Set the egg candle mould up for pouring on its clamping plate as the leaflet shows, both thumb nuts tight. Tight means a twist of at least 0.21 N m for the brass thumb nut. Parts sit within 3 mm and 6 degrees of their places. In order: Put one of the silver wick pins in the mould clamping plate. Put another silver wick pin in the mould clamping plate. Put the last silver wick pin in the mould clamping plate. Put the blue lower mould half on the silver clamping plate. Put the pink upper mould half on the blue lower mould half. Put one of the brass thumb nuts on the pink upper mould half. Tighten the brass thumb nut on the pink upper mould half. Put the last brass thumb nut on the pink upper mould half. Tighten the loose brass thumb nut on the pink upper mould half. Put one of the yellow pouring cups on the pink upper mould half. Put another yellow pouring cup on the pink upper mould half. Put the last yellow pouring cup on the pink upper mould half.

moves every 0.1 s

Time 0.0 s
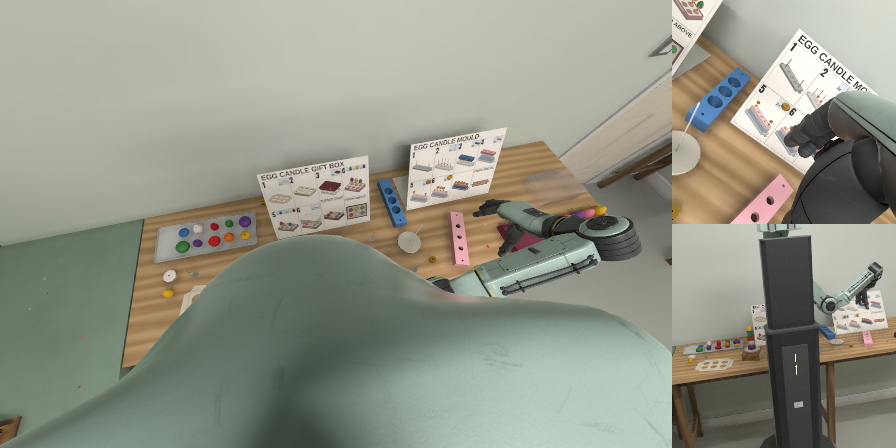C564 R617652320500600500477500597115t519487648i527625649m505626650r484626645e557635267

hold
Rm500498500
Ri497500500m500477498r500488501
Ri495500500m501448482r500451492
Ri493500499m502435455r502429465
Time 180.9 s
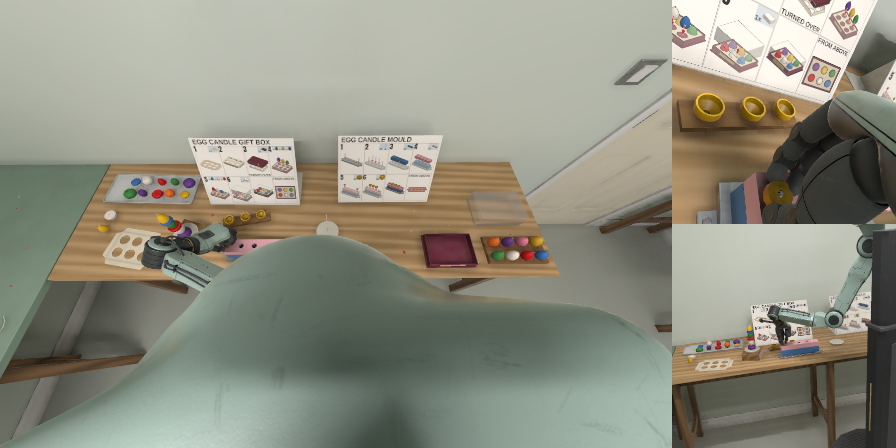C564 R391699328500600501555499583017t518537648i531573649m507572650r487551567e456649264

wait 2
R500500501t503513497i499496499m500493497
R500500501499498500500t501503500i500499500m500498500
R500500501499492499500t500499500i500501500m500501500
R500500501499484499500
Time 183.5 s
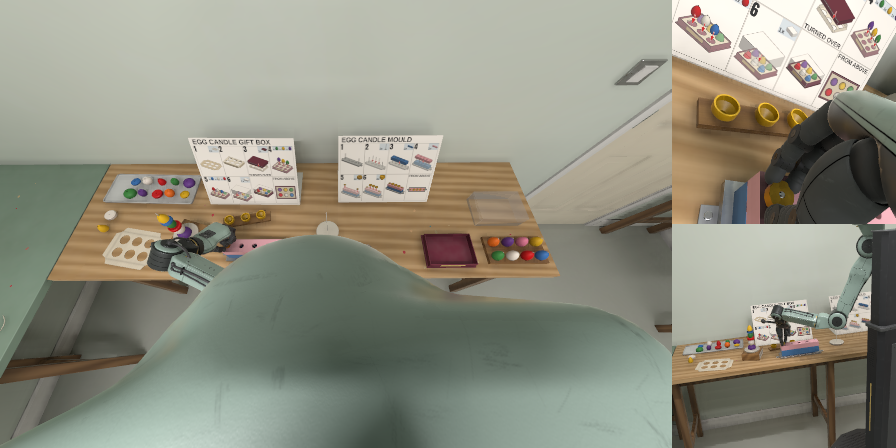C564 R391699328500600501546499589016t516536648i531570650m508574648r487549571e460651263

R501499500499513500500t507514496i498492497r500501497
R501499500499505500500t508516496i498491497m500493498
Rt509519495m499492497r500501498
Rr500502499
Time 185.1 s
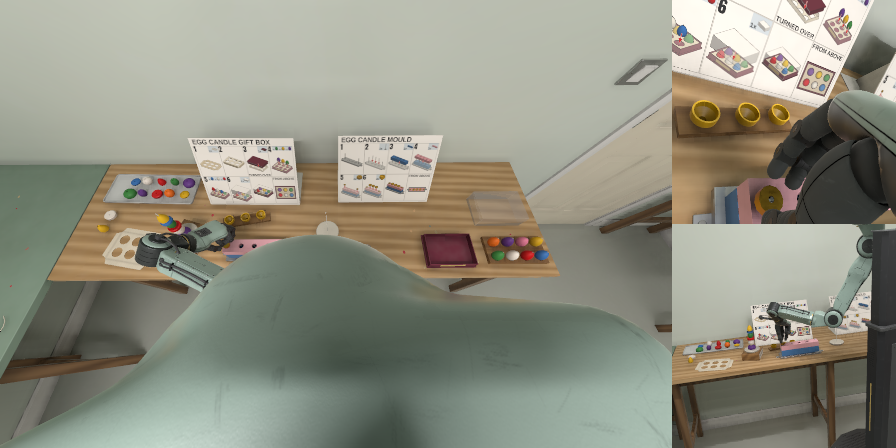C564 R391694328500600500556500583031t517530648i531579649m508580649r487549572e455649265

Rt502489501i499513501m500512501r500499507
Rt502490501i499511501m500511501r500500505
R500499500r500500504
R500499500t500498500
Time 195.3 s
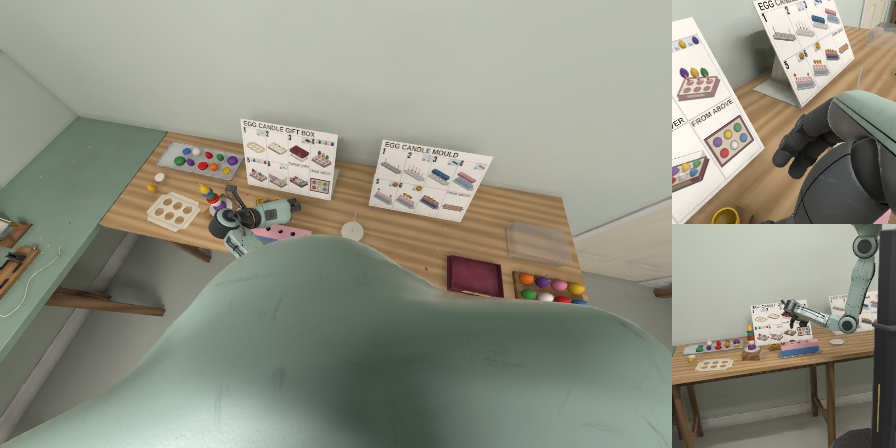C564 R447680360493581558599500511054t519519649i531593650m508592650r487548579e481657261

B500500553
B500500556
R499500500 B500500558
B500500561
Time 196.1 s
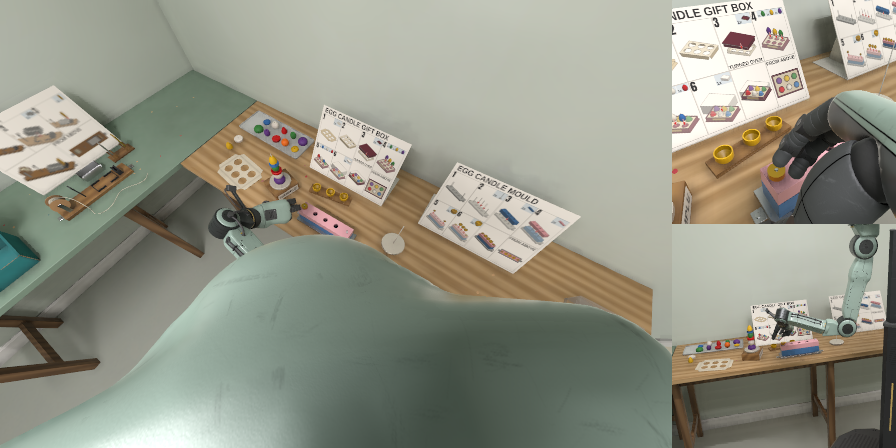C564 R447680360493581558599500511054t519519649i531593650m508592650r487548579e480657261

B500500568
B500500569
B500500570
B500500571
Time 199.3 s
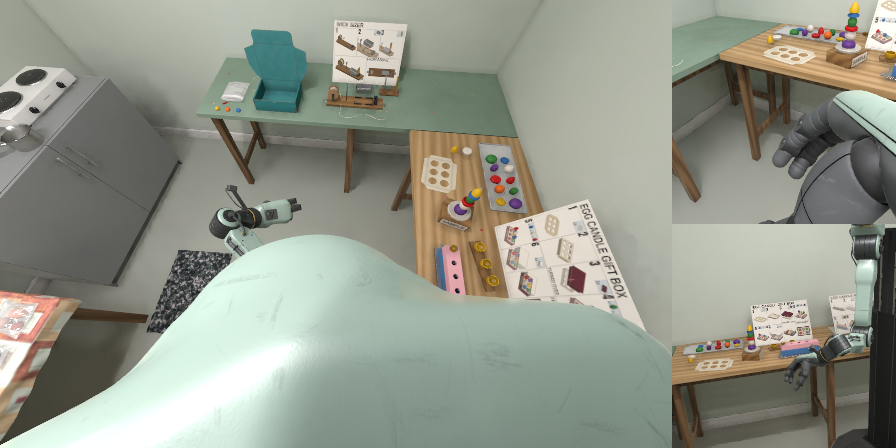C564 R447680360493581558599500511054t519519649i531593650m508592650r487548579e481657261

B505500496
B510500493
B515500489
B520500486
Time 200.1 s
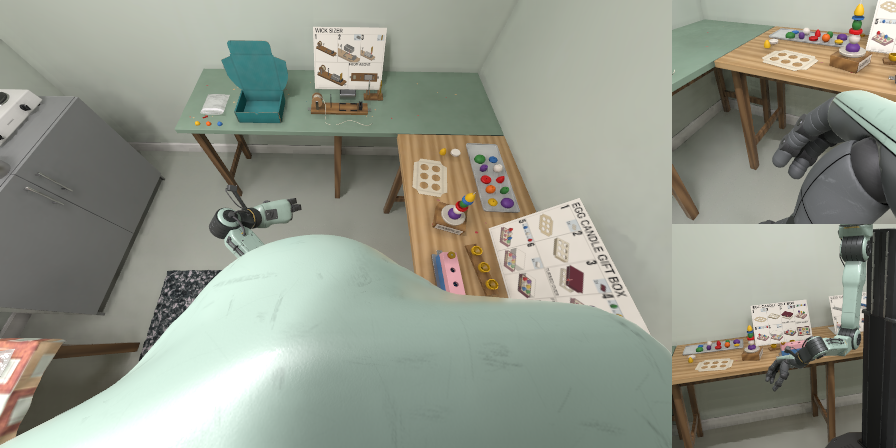C564 R447680360493581558599500511054t519519649i531593650m508592650r487548579e481657260

B540499474
B544499471
B547499468
B550498465
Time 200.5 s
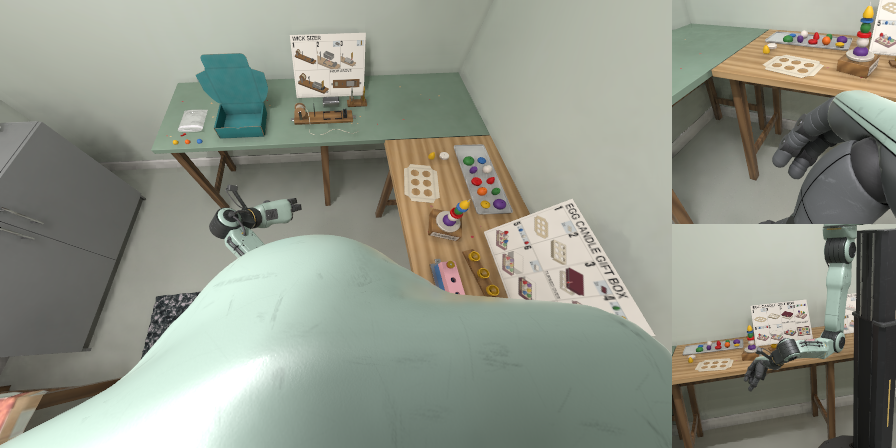C564 R448680360493581558599500511054t519519649i531593650m508592650r487548579e481657258

B553498463
B556498463
B558498461
B560498459
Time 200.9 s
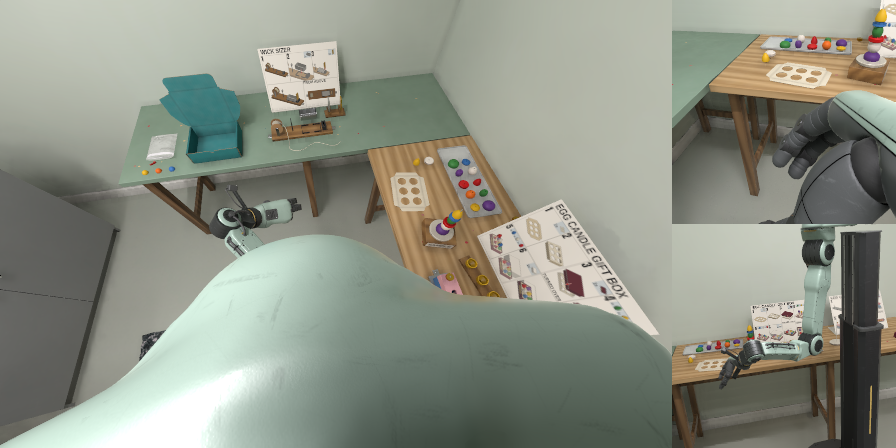C564 R448680360493581558599500511054t519519649i531593650m508592650r487548579e481657258

B561497458
R501500500 B563497456
B565497457
B565497457
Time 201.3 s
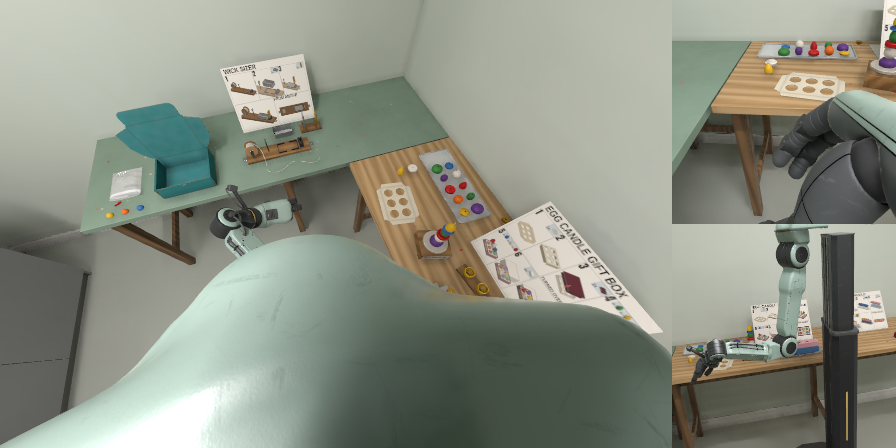C564 R448680360493581558599500511054t519519649i531593650m508592650r487548579e481657257

B566497456
B566497456
B565497455
B565497456
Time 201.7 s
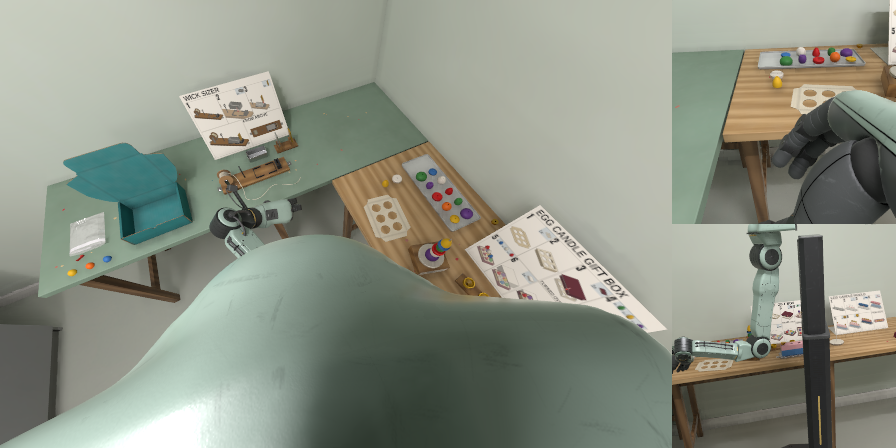C564 R448680360493581558599500511054t519519649i531593650m508592650r487548579e481657257

B564497457
B563497458
B561497459
B560497460
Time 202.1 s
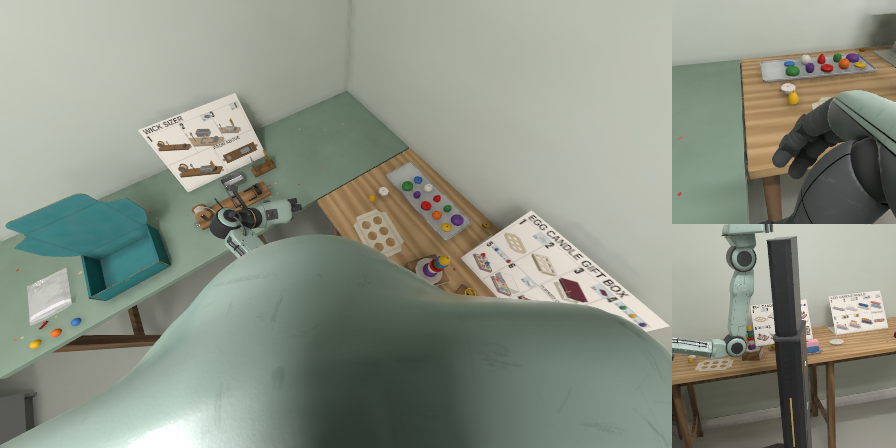C564 R448680360493581558599500511054t519519649i531593650m508592650r487548579e481657257

B558498462
B555498464
R500500500 B552498464
B549498466
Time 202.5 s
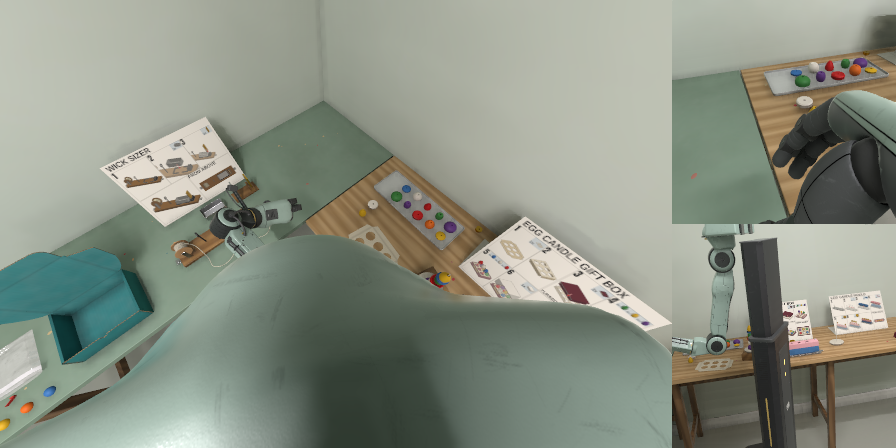C564 R448680360493581558599500511054t519519649i531593650m508592650r487548579e481657258

B546498469
B543498471
B540498474
B536499477
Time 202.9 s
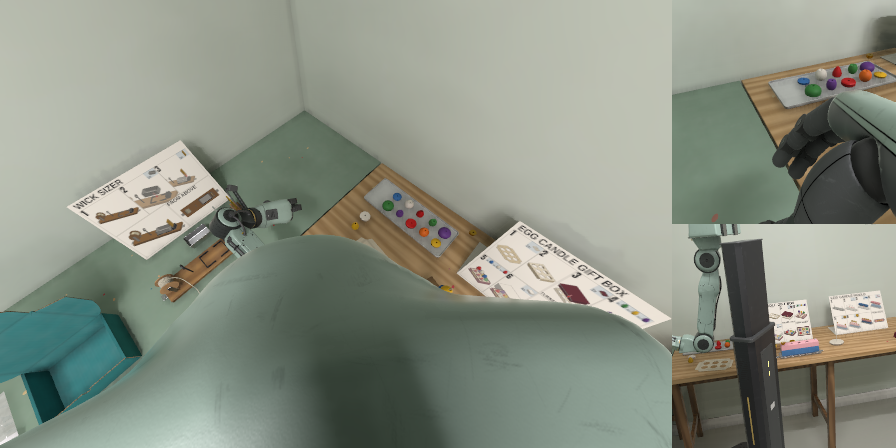C564 R448680360493581558599500511054t519519649i531593650m508592650r487548579e481657259

B531499481
B527499483
R500499498 B523499486
B519499490
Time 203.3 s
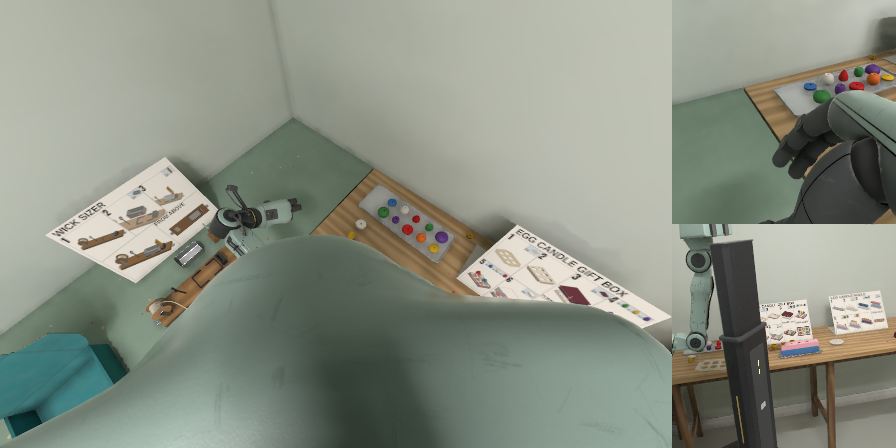C564 R448680360493581558599500511054t519519649i531593650m508592650r487548579e481657260

B514499493
B509499495
B505500497
B501500495
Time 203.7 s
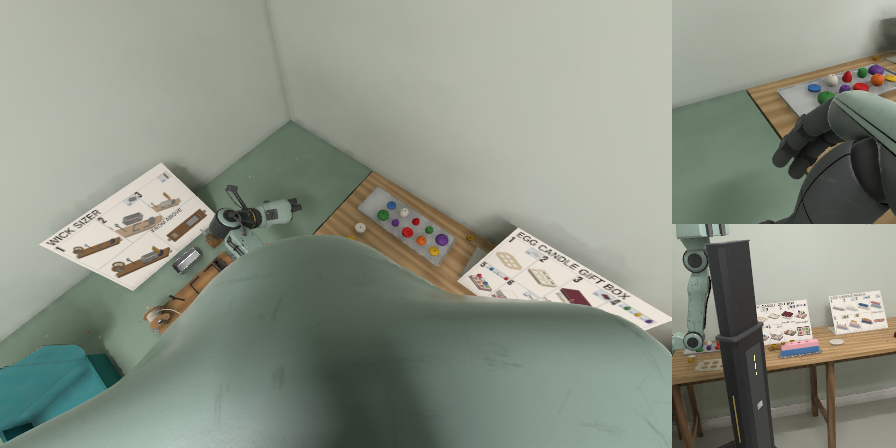C564 R448680360493581558599500511054t519519649i531593650m508592650r487548579e481657261

B500500488
B500500477
B500500467
B499499459
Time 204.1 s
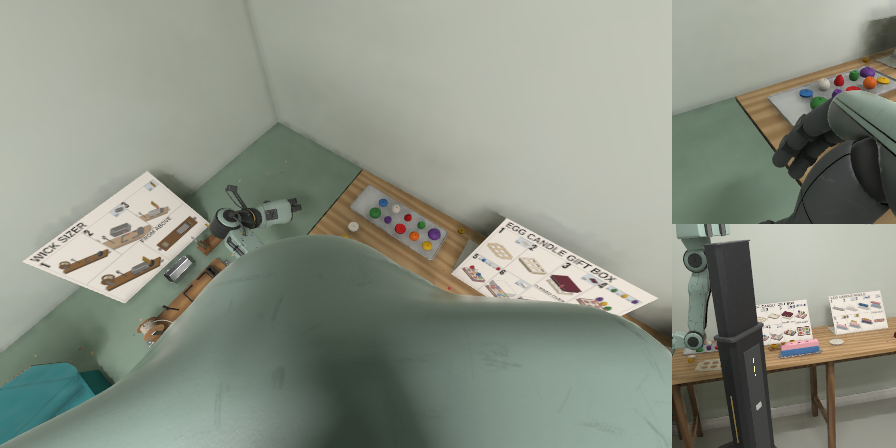C564 R448680360493581558599500511054t519519649i531593650m508592650r487548579e480657261

R501500501 B500499451
B500499445
B500499442
B499499439
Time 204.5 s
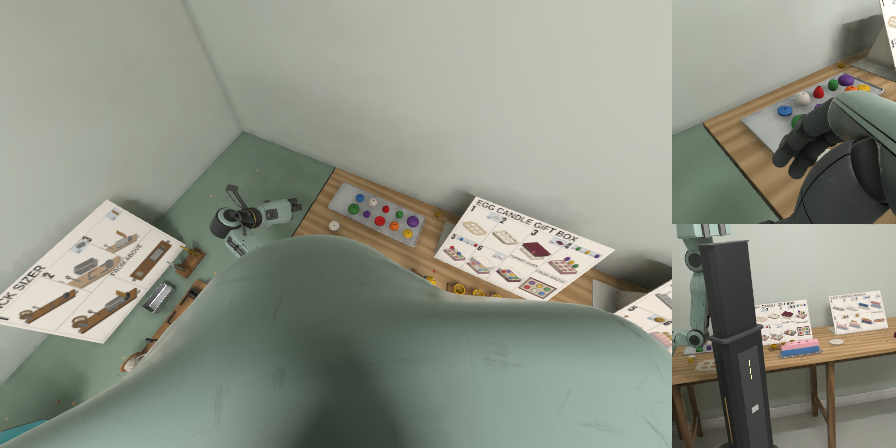C564 R448680360493581558599500511054t519519649i531593650m508592650r487548579e480657261

R501500500 B499499438
B500499439
B500499442
B499499448
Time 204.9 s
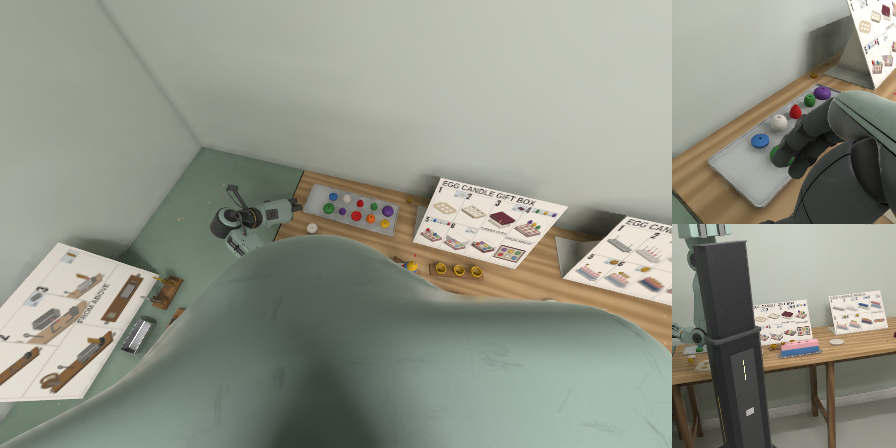C564 R448680360493581558599500512054t519519649i531593650m508592650r487548579e480657261

R499500500 B499499454
B500499461
B500499471
R499500500 B499499481
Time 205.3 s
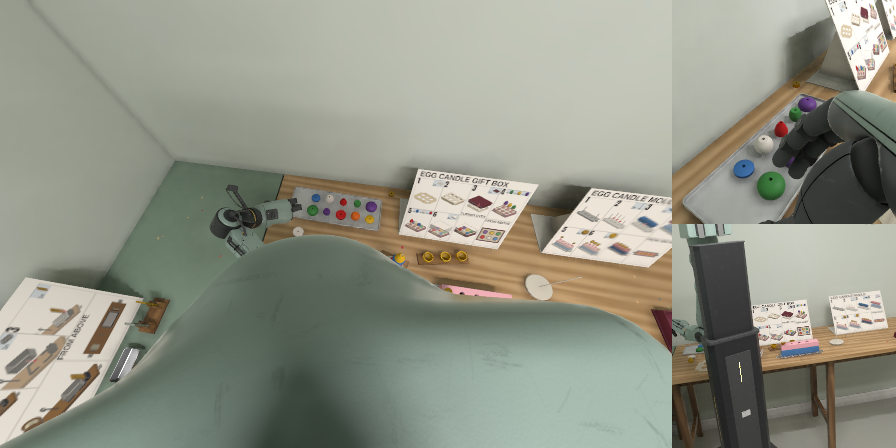C564 R448680360493581558599500512054t519519649i531593650m508592650r487548579e481657261

B499499492
R499499499
hold
hold
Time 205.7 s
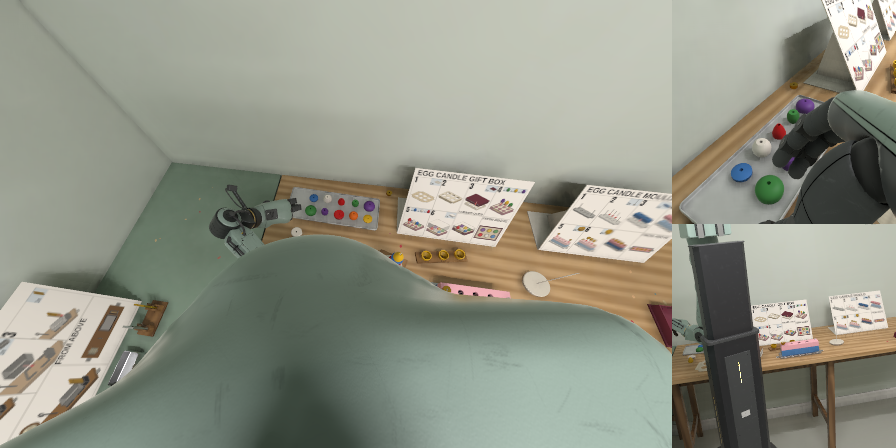C564 R448680360493581558599500511054t519519649i531593650m508592650r487548579e481657261

hold
R500502500 B500500500
R500507500e500507500
R500514500e500515500
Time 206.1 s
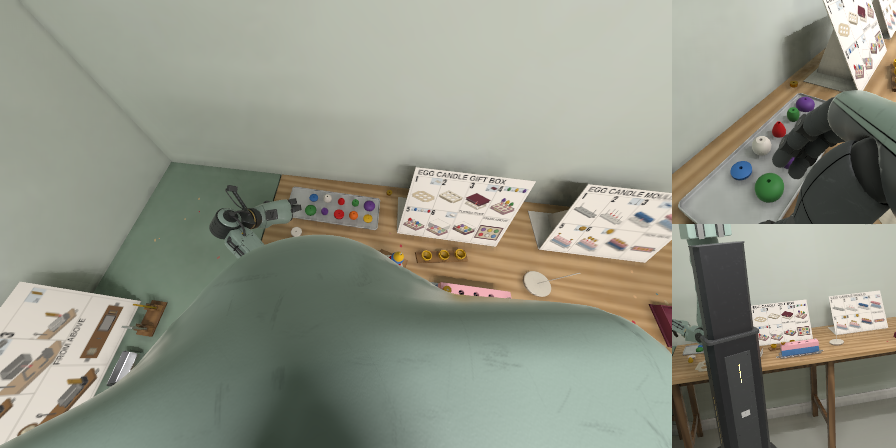C564 R447681360493581558599500511054t519519649i531593650m508592650r487548579e481656261

R500517500e500519500
R500515500e500516500
R500508500e500509500
hold
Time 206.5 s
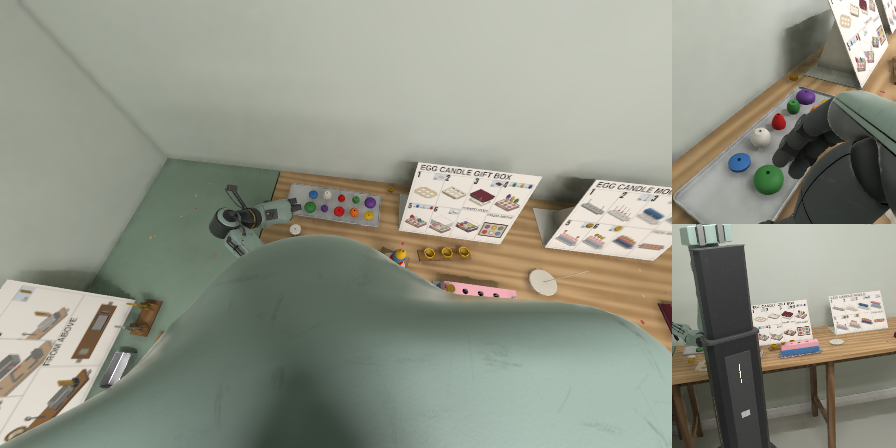C564 R447680360493581558599500511054t519519649i531593650m508592650r487548579e481657261

hold
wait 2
Rt503501500i500502500
Rt529516499i501514500m500511502r500499505
Rt556542486i503547490m500534503r499505531
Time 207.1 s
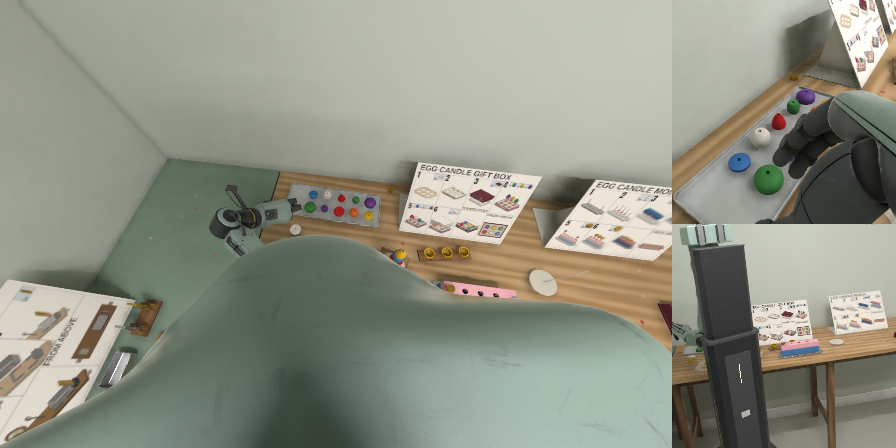C564 R447680360493581558599500511054t526522649i531596650m509594650r487548580e481657261

Rt561566466i503562478m498563493r495547562
Rt534579449i502560468m497574475r491610543
Rt495570450i500530480m497556471r492615509
Rt480544468i500512490
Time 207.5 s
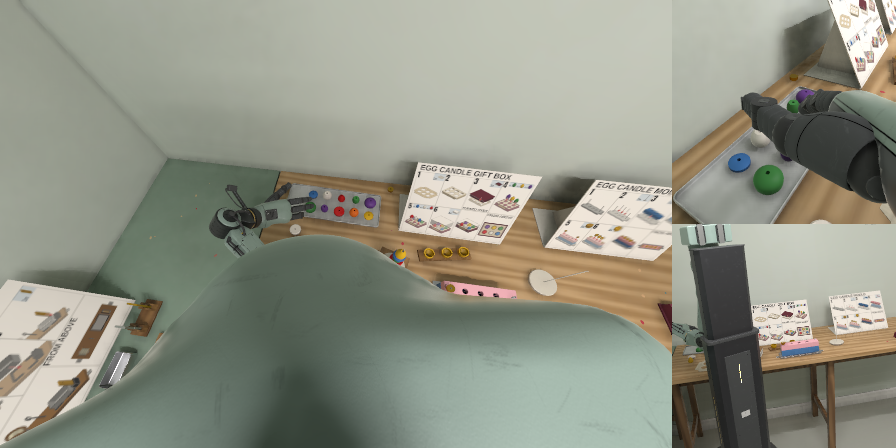C564 R448680360493581558599500511045t587606601i534665623m506674632r478643639e481657261

Rt489515489m500508492
Rt495496505i494482516m499483513r501499500
Rt496478515i489443531m499425525r502463519
Rt483462516i490408528m501382493r506404508
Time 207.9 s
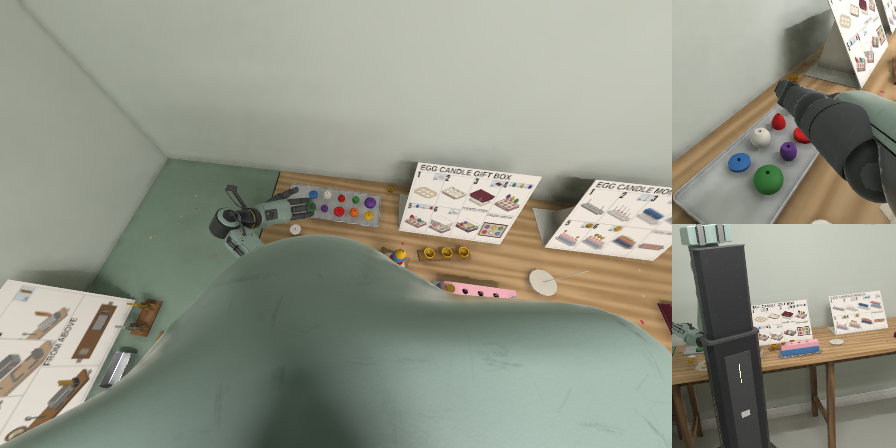C564 R447680360493581558599500511018t571616597i528648638m505658642r478658630e481657261

Rt469449506i495411511m503395452r508390461
Rt463450496i500443498m502444442r507423439
Rt472466492i501477496r503474449
Rt486484495
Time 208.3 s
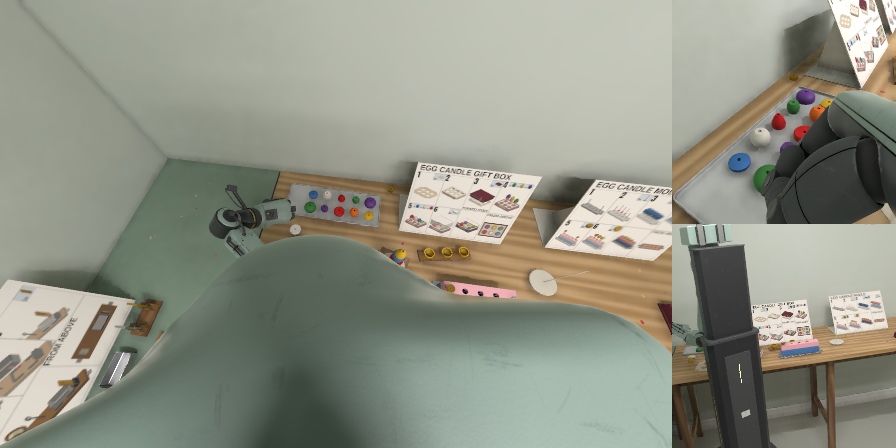C564 R447680360493581558599500511000t535557602i522562650m507553593r486549585e481657261

Rt493496495i501495498m500500497r500500495
R503500501500501500500t498499497
R510500503499503501500i500498499
R518500506499505502500t499501498i500501500
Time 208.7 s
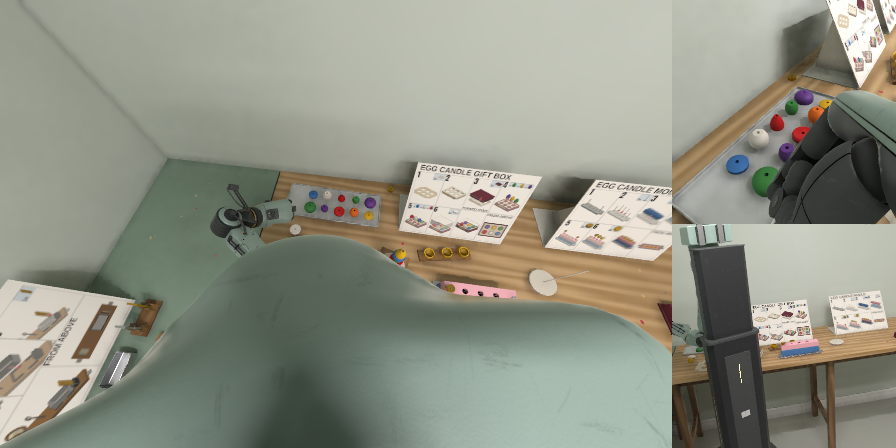C564 R449680361494581558600501509000t528551598i524556648m507553590r486549580e481657262

R526500509498508502500
R534500512497511503500
R541500514497513504500
R546501515498515504500
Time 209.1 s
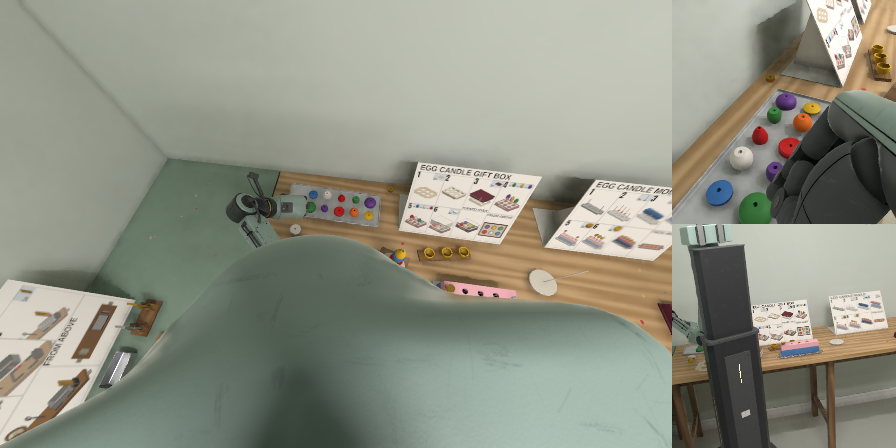C564 R464680366499583555600506494000t528552597i524556648m507553590r486549580e482656265

R548501516498516504500
R549501517498516504500
R550501517498516504500
R549501517498516504500
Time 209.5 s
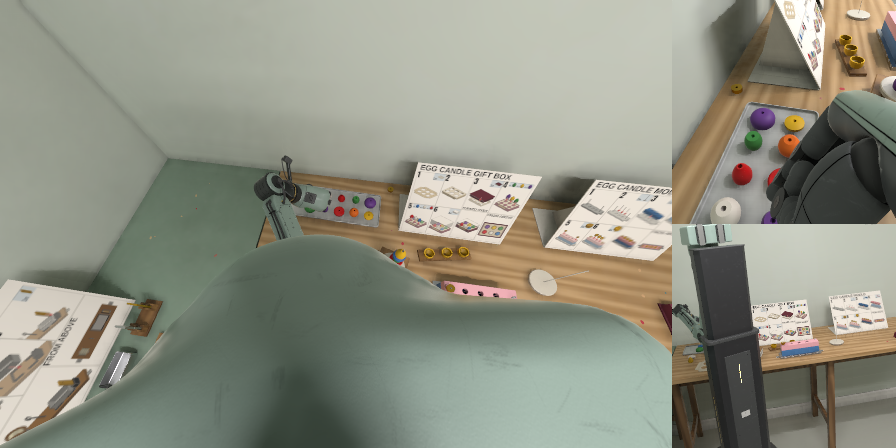C564 R486681373505585552595512470000t528552597i524556648m507553590r486549580e485655273

R549500517498517503500
R549500517499517503500
R549501516499517504500
R549502516499517505500
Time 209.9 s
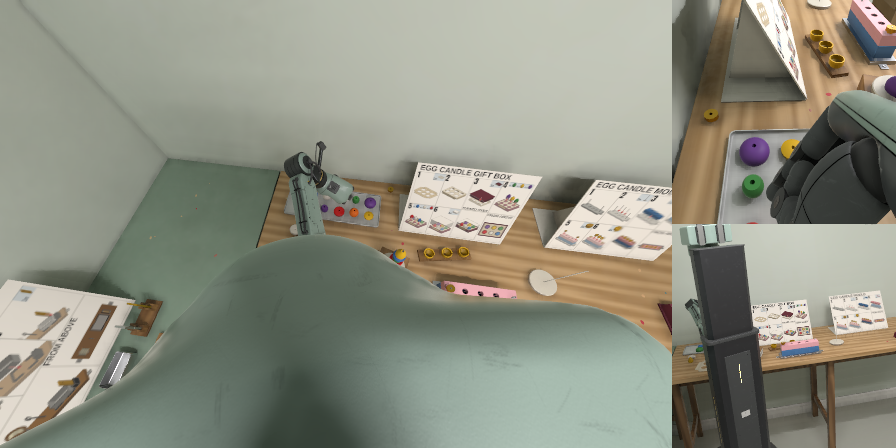C564 R509682380513587548583517446000t528552597i524556648m507553590r486549580e489651285

R549502517500516505500
R550501518500516504500
R549502517501517504500
R549503517502517505500
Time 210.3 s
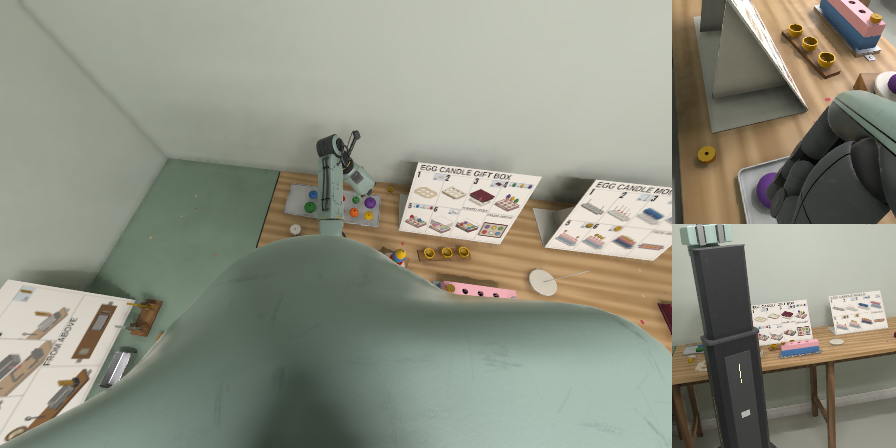C564 R531683388518588544565523427000t528552597i524556648m507553590r486549580e496645299

R549505518502516506500
R547507519502515507500
R544511519504514507500
R537515517506511507500
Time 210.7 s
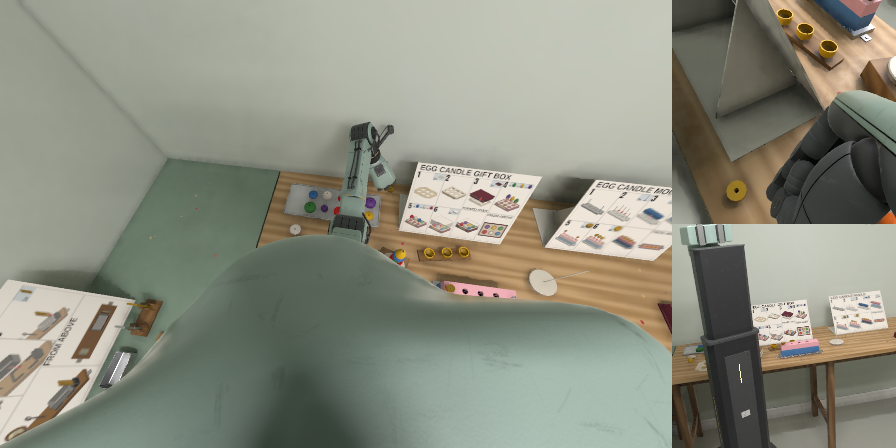C564 R552687396519588543543532415000t528552597i524556648m507553590r486549580e508634312

R526520514506507507500
R515521509505504505500
R506518505503502502500
R501513502
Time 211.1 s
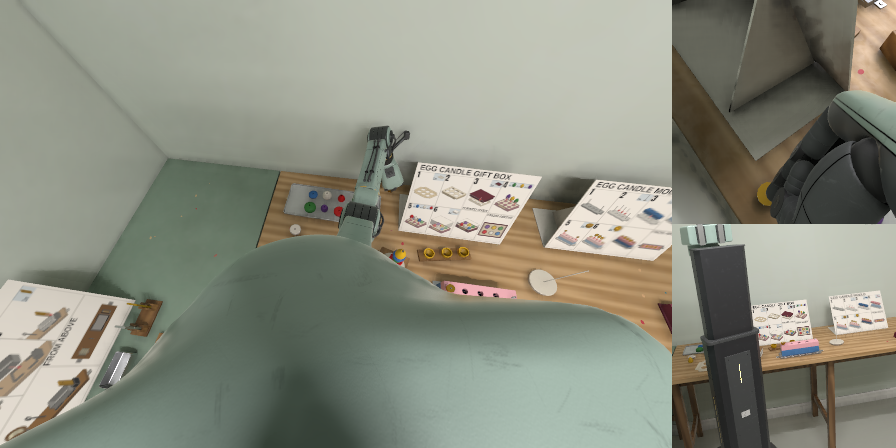C564 R560695401516587547533540415000t528552597i524556648m507553590r486549580e514629317

R500506500501500500500
hold
hold
R500507499
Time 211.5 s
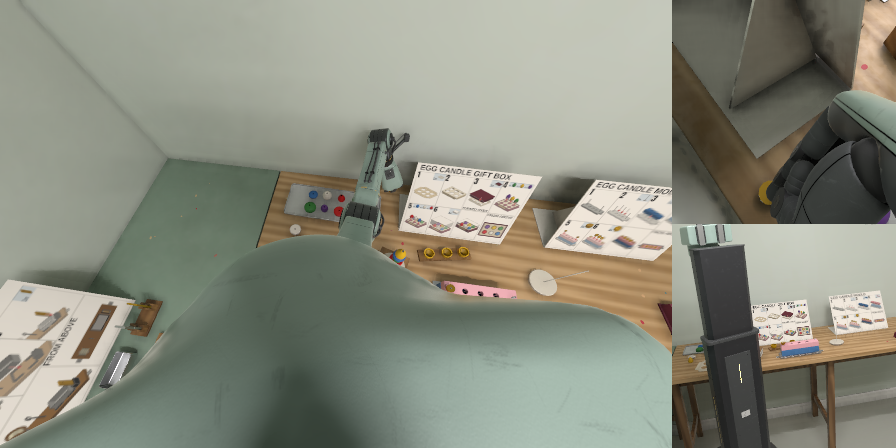C564 R560697401516586548533541415000t528552597i524556648m507553590r486549580e514629316

R502515499
R502521499
R502523499500499500500
R501519499
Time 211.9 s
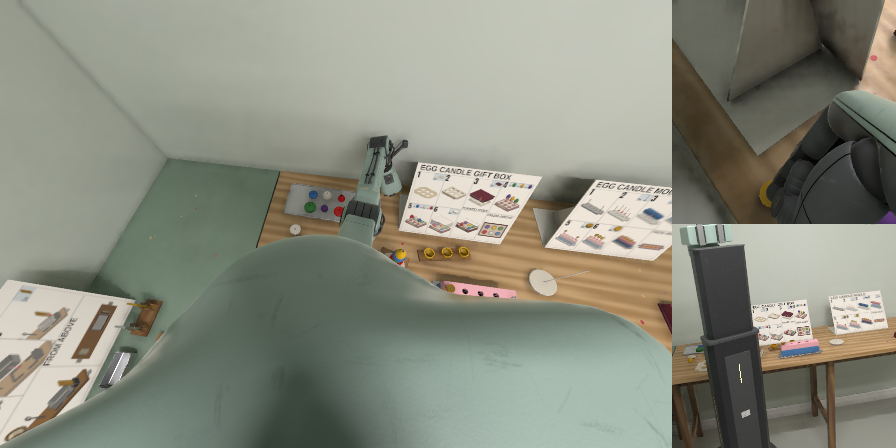C564 R561706401516586548534541415000t528552597i524556648m507553590r486549580e515628317

R500512499
R499505500
R499502500
R500500500
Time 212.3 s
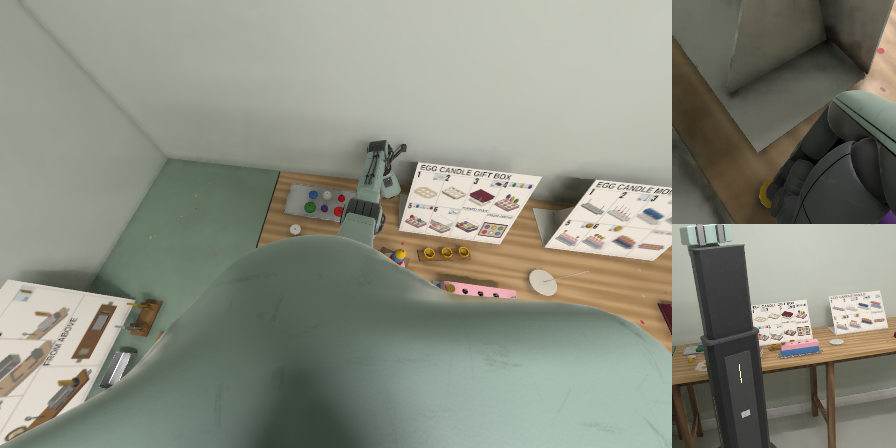C564 R561709400516586548534541415000t528552597i524556648m507553590r486549580e515627318

hold
hold
R500502500
R501504500
R501506500i499502501
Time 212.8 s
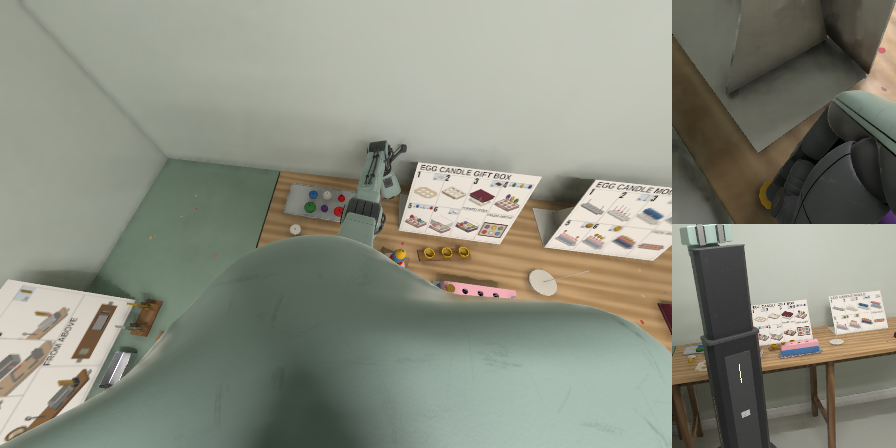C564 R561709401516586548534541415000t528552597i524555648m507553590r486549580e515627318

R500507500
R500507500i499503501
R499506500i499506502
R498505495498500500500i498508503
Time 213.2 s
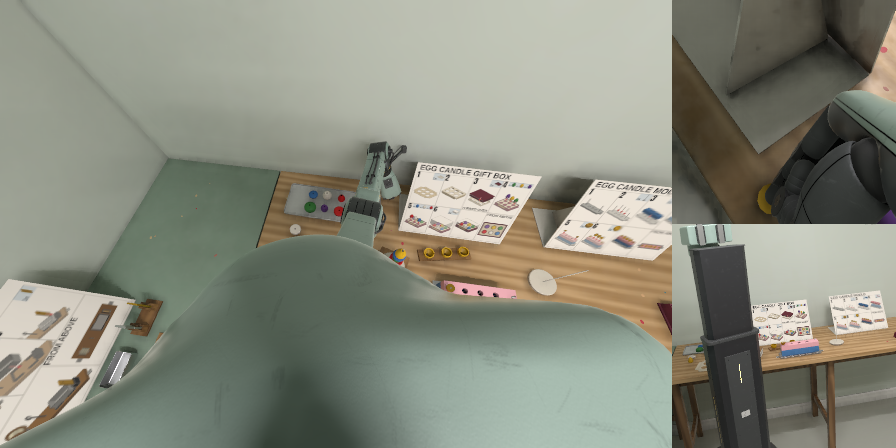C564 R562710401516586548534541415000t528552597i524552647m507553590r486549580e516627319

R497504489496499500500i498509503
R495504483493498499500i498511504
R494505478492498499500
R495503479493498499500i499503501
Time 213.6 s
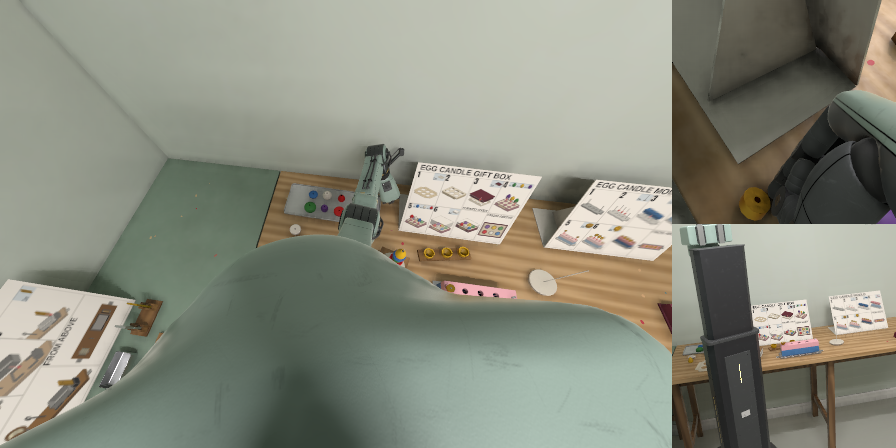C564 R560711393516590541536534413000t528553597i523561650m507553590r486549580e514631315

R496501479493497498500i500498499
R495503478494497498500i501496499
R495505478494497498500
R496505478494496498500
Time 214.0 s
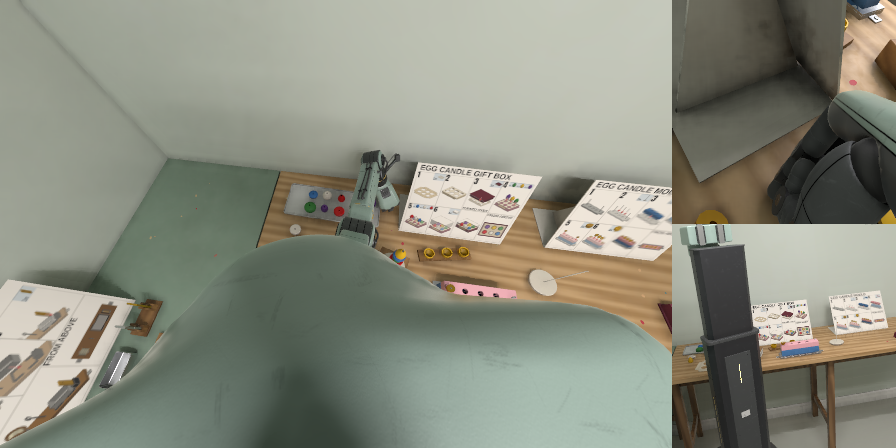C564 R558713384517593534541524412000t528553596i523557649m507553590r486549580e511637308

R496506478494496498500
R496507477494495499500
R495508476494495499500i499505502
R495508476495495498500
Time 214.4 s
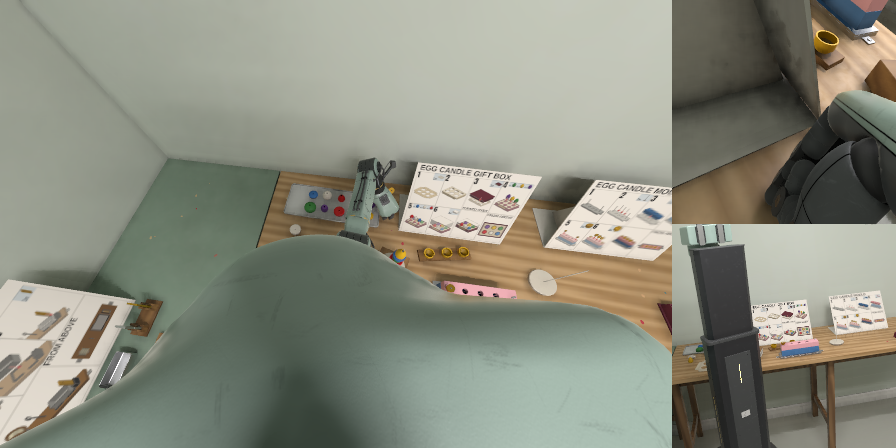C564 R557714374517595528548517414000t528552597i525551646m507553590r486549580e508643300

R494505477495494498500
R494504477494494499500
R495503478495494499500i498509503
R495503478495494499500i498510503
